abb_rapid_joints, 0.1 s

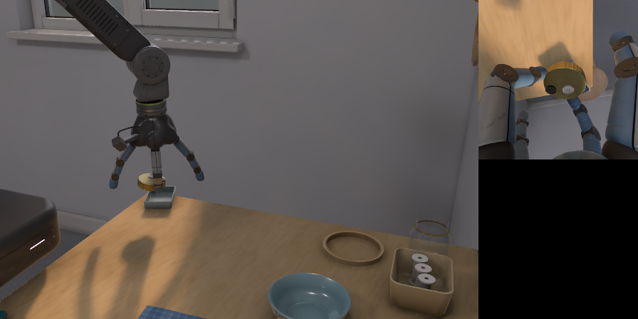R joints -92 23 -32 118 -158 -42 103, 203 392 811, -2 7 -100, -54 84 7, 48, tips 0 -32 145, 91 0 144, 0 31 145, -89 0 145. Camera 713 -430 1220, -34 87 -36, 93 37 0
MoveAbsJ [-91.8,23.1,-31.9,117.6,-157.6,-41.6,103.1], vmax, fine, tool0;
g_MoveTo 47.7;
Set_thumb [0.0,-32.4,145.4];
Set_index [91.0,0.1,144.3];
Set_middle [-0.1,31.3,145.4];
Set_ring [-89.2,0.0,145.5];

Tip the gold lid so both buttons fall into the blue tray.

MoveAbsJ [-91.1,22.8,-28.3,117.3,-157.5,-41.8,94.5], vmax, fine, tool0;
g_MoveTo 32.7;
Set_thumb [0.0,-26.6,144.0];
Set_index [91.4,0.1,144.0];
Set_middle [0.0,22.0,142.8];
Set_ring [-90.0,0.0,145.1];
